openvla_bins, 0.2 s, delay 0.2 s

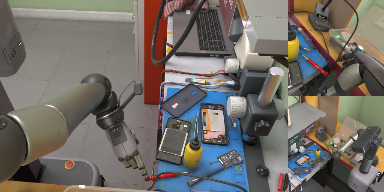R -9 150 666, 36 60 72, 24 68 -69, 60, tips 13 -10 103, 13 88 104, 5 37 64, -9 34 56. Camera 654, 0 -71 -70

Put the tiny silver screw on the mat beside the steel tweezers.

134 119 138 130 130 123 125 128 137 122 128 117 118 128 128 128 128 128 128
